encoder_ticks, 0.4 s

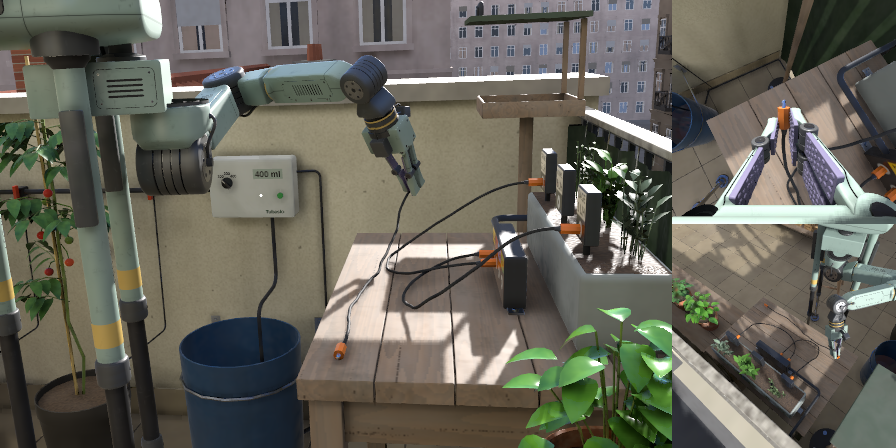R joints -78 104 76 128 99 88 -96, 680 130 132, 42 25 -87, 67 -73 11, 13. Torso joints 605. Base. Camera 315 -1188 401, 15 96 -25, 99 -17 -4
1159,3234,2908,3507,3177,3054,953,13,605,0,0,2048

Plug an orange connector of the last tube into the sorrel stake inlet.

1246,3269,2894,3485,3227,3012,1061,0,605,0,0,2048
